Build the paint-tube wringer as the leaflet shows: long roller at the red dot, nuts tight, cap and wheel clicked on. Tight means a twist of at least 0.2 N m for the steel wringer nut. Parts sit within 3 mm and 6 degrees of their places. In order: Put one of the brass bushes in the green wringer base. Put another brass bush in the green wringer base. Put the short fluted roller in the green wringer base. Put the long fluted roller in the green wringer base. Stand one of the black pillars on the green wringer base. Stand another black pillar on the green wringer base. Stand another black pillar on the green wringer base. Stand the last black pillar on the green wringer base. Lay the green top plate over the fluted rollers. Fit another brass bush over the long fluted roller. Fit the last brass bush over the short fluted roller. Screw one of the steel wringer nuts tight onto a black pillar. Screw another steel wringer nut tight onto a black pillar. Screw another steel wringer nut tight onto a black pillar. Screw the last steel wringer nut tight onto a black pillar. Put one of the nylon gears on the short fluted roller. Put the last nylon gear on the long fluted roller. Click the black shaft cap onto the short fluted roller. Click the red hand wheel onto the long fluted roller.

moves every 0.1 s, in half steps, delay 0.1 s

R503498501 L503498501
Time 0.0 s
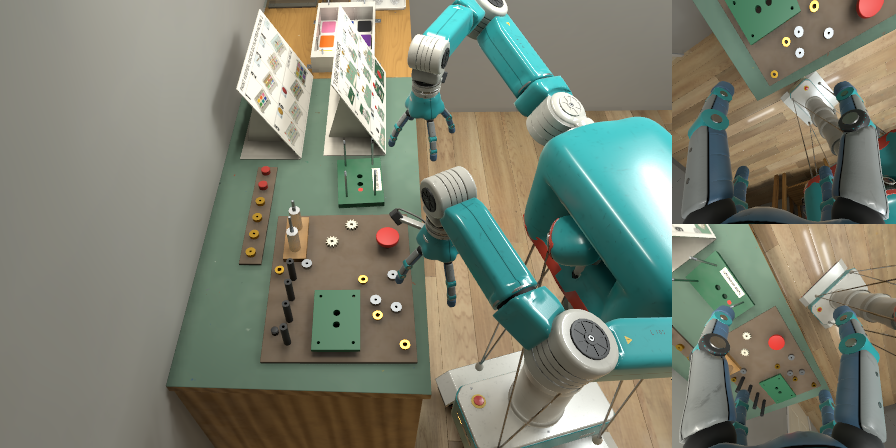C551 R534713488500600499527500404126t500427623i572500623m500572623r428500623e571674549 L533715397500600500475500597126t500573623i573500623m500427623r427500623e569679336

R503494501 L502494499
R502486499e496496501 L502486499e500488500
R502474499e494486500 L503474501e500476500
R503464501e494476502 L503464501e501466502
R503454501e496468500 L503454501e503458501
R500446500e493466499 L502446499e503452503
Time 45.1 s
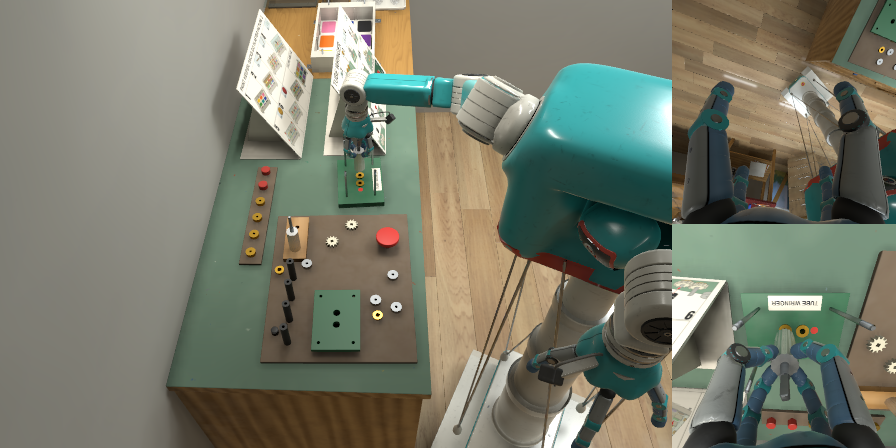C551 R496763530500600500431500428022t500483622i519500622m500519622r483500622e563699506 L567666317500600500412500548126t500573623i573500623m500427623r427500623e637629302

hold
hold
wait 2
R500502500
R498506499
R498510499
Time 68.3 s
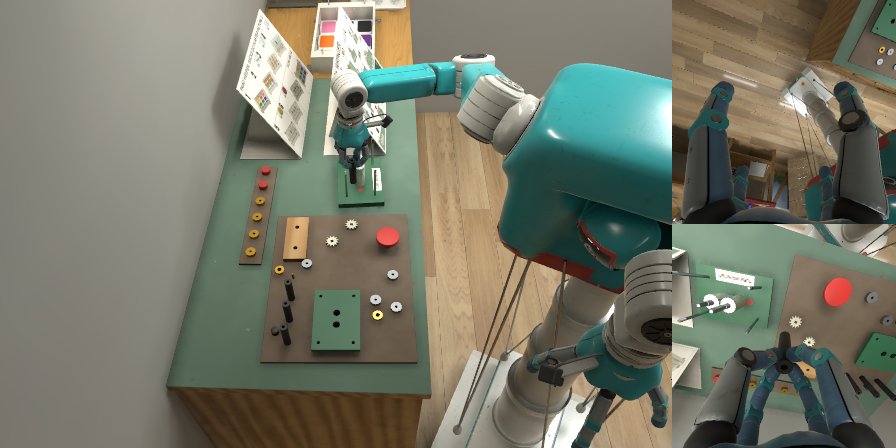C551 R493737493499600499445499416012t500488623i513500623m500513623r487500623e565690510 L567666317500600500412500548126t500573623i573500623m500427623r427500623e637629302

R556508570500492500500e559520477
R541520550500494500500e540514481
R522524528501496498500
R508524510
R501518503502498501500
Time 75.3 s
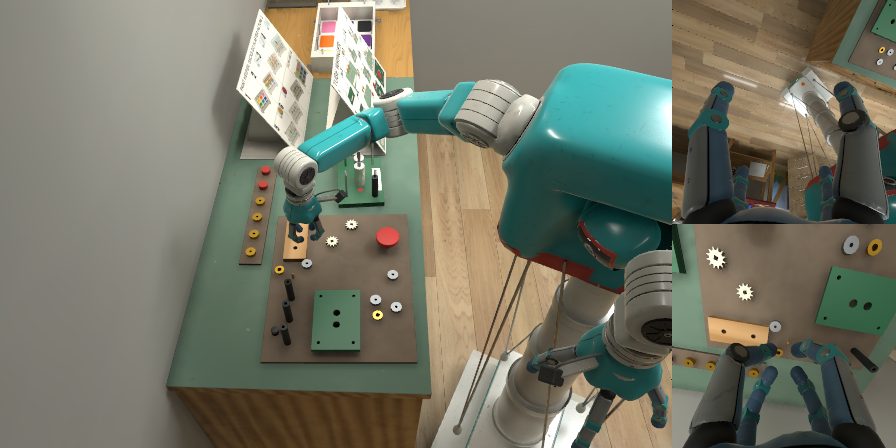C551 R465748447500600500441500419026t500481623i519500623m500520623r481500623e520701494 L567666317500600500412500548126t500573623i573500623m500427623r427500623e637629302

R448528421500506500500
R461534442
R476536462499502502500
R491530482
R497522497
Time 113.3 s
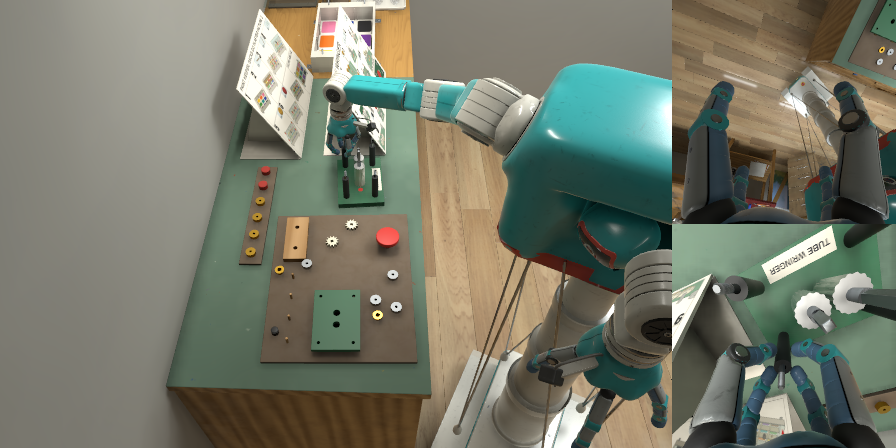C551 R486770541500600500407500464026t500480624i520500624m500520624r480500623e546701504 L567666317500600500412500548126t500573623i573500623m500427623r427500623e637629302

R500448500t500477500i523500500m500523500r476500500
R502432496t500474499i527500499m500527499r473500499
R499426482500502500500t500473499i528500499m500529499r471500499
R500426462500506500500t500475500i528500499m500529499r472500500
R498438437500508500500t500484500m500520499r480500500e527502499
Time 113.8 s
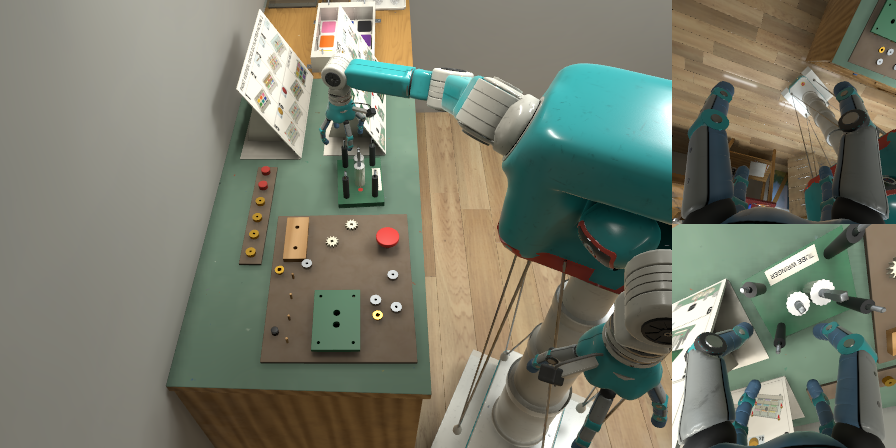C551 R486755538500600500406500465095t500445623i553500624m500553624r446500624e550697507 L567666317500600500412500548126t500573623i573500623m500427623r427500623e637629302

R498450420500508500500t500490499
R497464406499508502500
R496474399498508499500t500498500
R497482397498508499500
R497486397500508500500
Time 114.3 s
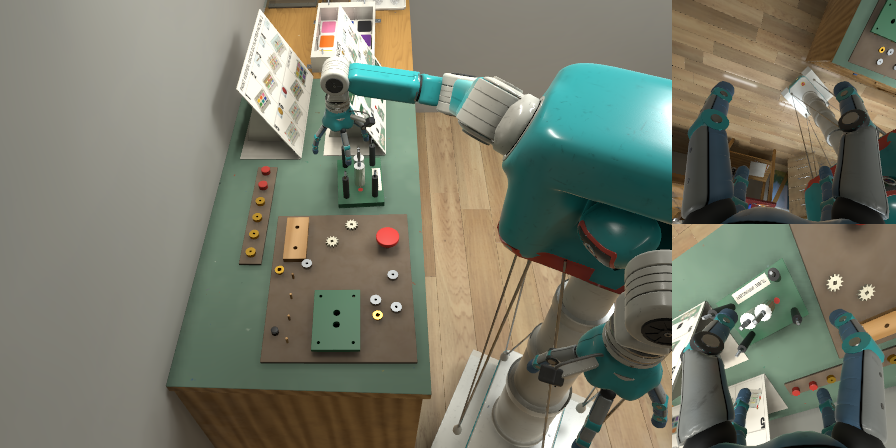C551 R485745517500600500404500471124t500431623i568500623m500568623r431500623e556699506 L567666317500600500412500548126t500573623i573500623m500427623r427500623e637629302

R497492393500508500500
R495494392498508499500e485516489
R497498393497508501500e482500501
R498500395499508502500e476494504
R498504395500510500500e466494502
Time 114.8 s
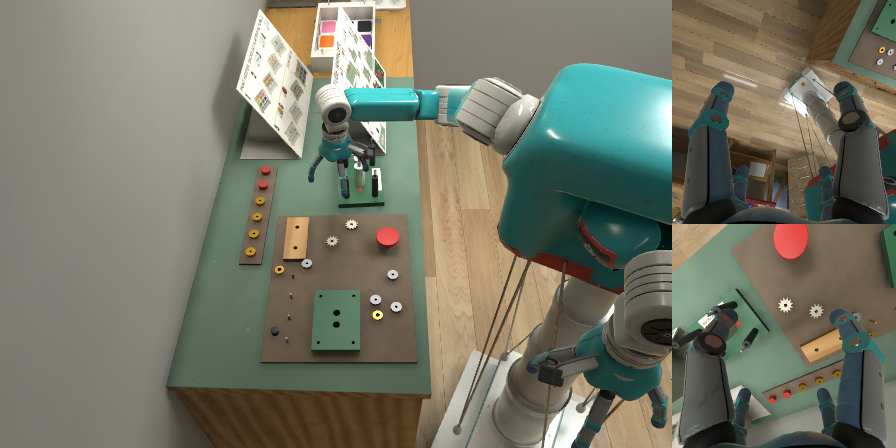C551 R484743489500600500402500478124t500431623i568500623m500568623r431500623e554704503 L567666317500600500412500548126t500573623i573500623m500427623r427500623e637629302

R497504393498510499500e454492499
R495508392498508499500e447496495
R496510395497508501500e439492494
R498512395499508502500e431486492
R498514395500508500500e424490483
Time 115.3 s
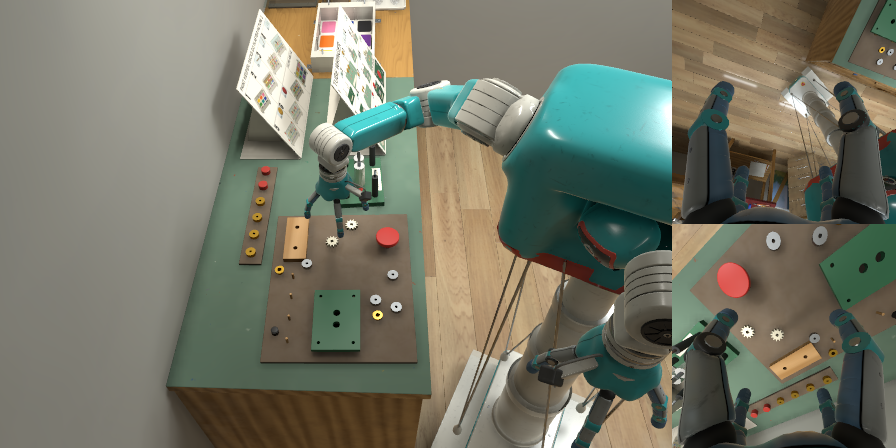C551 R483745457500600500401500487124t500431623i568500623m500568623r431500623e541702502 L567666317500600500412500548126t500573623i573500623m500427623r427500623e637629302

R497518397498508499500e425502467
R497520397498508499500e424508458
R496522399499510502500e429514449
R496526399499510502500e439528437
R496534403498508499500
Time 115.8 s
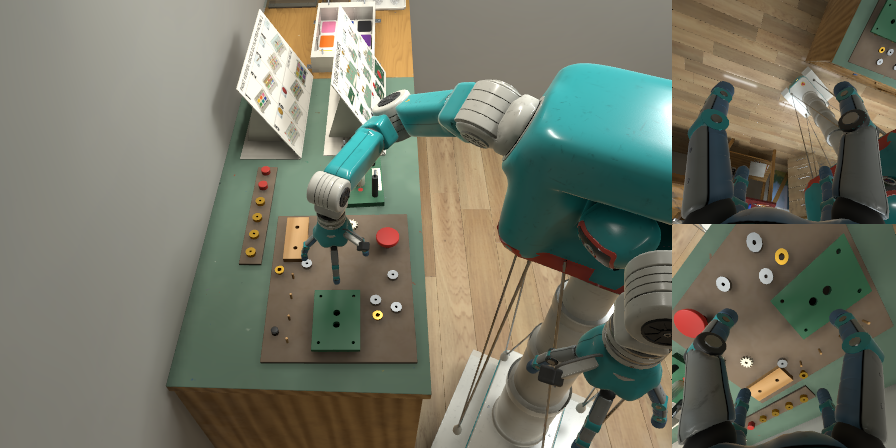C551 R482751429499600501400499495124t500431623i568500623m500568623r431500623e520703493 L567666317500600500412500548126t500573623i573500623m500427623r427500623e637629302

R497540411498508499500
R500540434500508500500
R500540456499506502500
R501532478
R503522495
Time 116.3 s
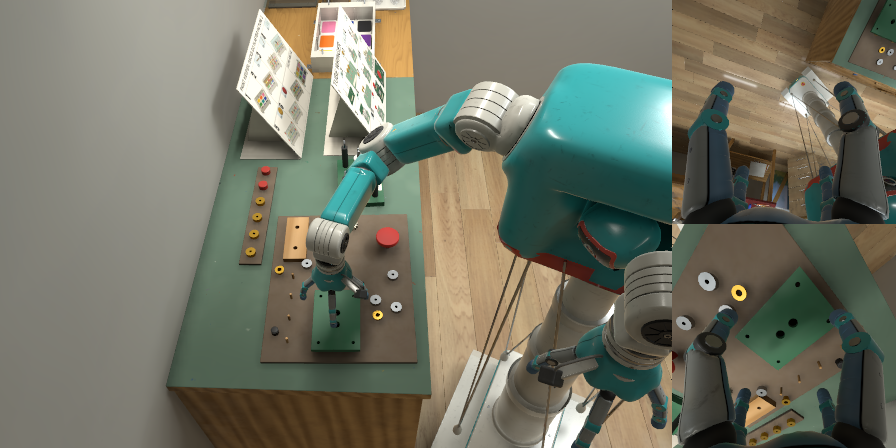C551 R481762411500600500400500501124t500431623i568500623m500568623r431500623e513712477 L567666317500600500412500548126t500573623i573500623m500427623r427500623e637629302

R502512501
hold
R499498502
hold
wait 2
Ri502500499r499500499
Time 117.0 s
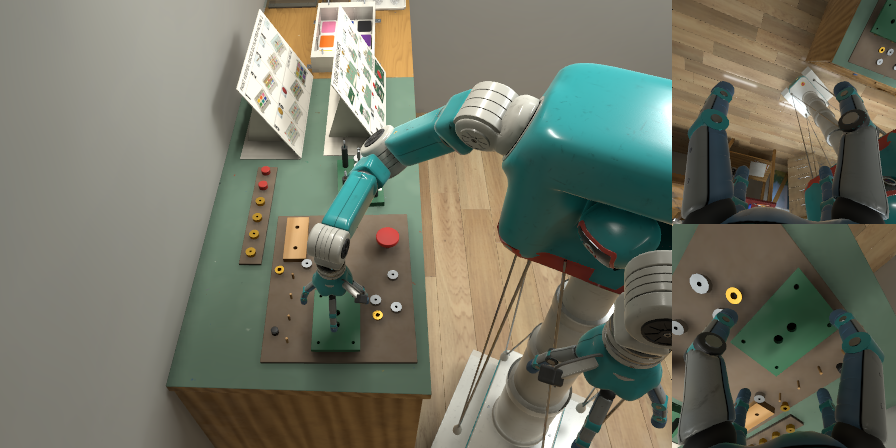C551 R481765410500600500400500501124t500431623i568500623m500568623r431500623e513714476 L567666317500600500412500548126t500573623i573500623m500427623r427500623e637629302

Rt500499500i509500497m500501500r491500497
Rt500497500i518500493m500503500r486500494
Rt500497500i519500491m500504500r476500487
Rt500497500i518500489r482500490
Ri513500491r487500491
Rr494500495
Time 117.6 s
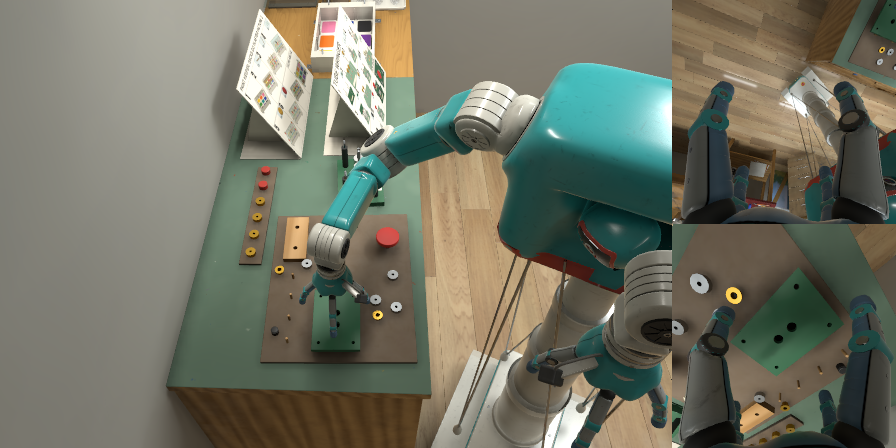C551 R481765410500600500400500501126t500428623i586500616m500572623r413500615e513714476 L567666317500600500412500548126t500573623i573500623m500427623r427500623e637629302

hold
Rr497500497
R502508501t500502500m500497501r498500498
R501526503t500506502i499500501m500491503r499500499
R499546502t500502500i499500500m500498501r498500498
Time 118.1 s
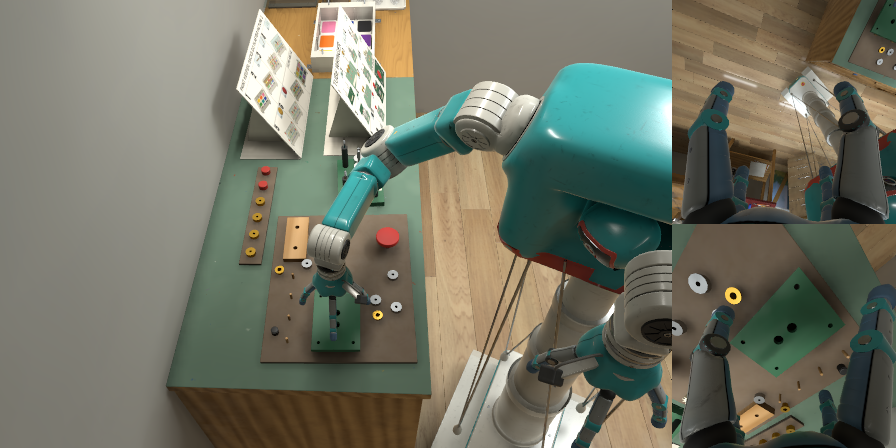C551 R481766410500600500400500501126t500428624i596500609m500572623r406500611e514714476 L567666317500600500412500548126t500573623i573500623m500427623r427500623e637629302

R500566500t500504501m500494502r498500498
R500566500t500500499i501500499m500501499
R502554501t500501500i502500498m500498500
R502534501t500499499i503500497m500502498r497500497
R502520501t500502500i502500498m500498500
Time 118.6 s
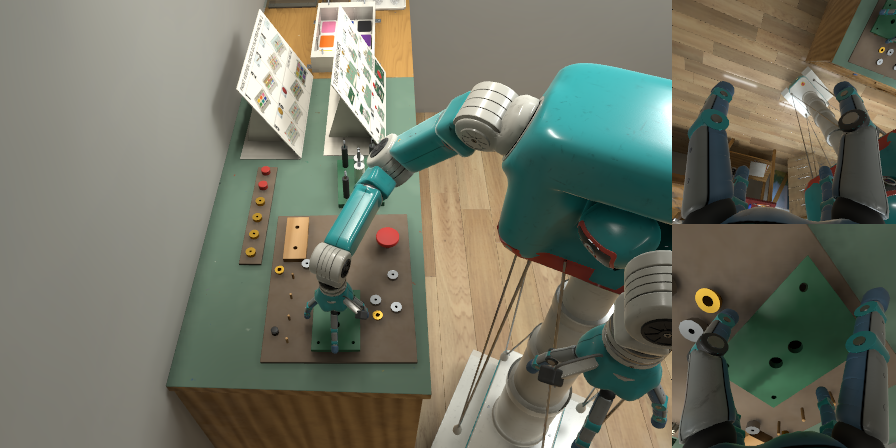C551 R481781410500600500400500502122t500432624i594500611m500567625r407500611e517718473 L567666317500600500412500548126t500573623i573500623m500427623r427500623e637629302

R502508501t500499499i503500497m500503499
Rt500499499m500502499
R499498502
hold
hold
Rt500506500m500495500
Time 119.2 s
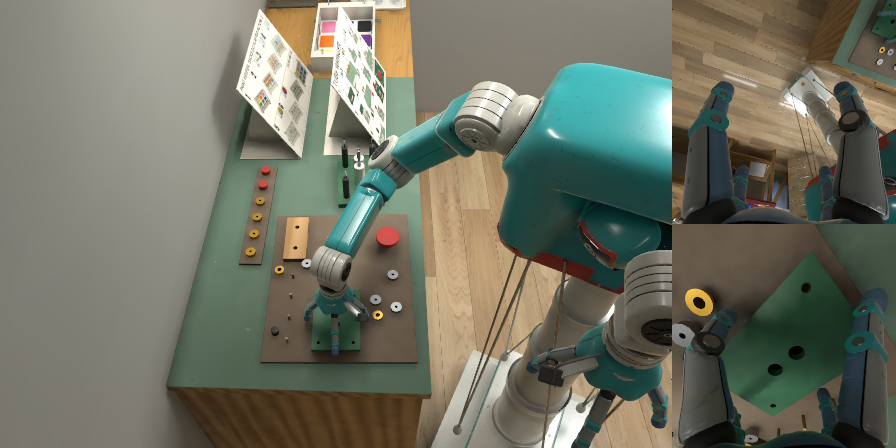C551 R481784410500600500400500502124t500431623i593500611m500569623r407500612e517718473 L567666317500600500412500548126t500573623i573500623m500427623r427500623e637629302

R502498501
Rt500505500m500495500
Rt500503500m500495500
Rm500495500
Rt500502500m500495500
Rm500501500
Rt500505502i502500498m500489502r497500498
Rt500513502i499500500m500478501r500500499
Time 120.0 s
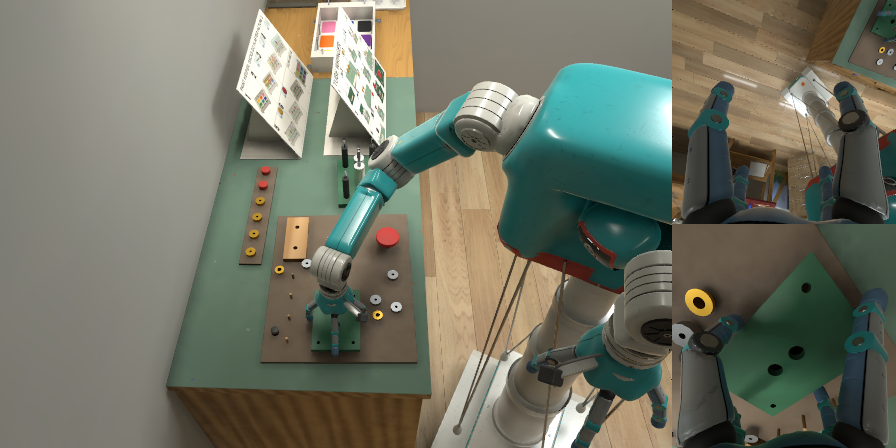C551 R481784410500600500400500502110t500438623i593500611m500562623r407500612e518718473 L567666317500600500412500548126t500573623i573500623m500427623r427500623e637629302

Rt500519501i497500502m500468499r503500502
R502494501i496500503r505500504
R502486501t500520500i497500502m500469498r505500504
R501474503i498500501r505500504
R499458506500500500500r506500504
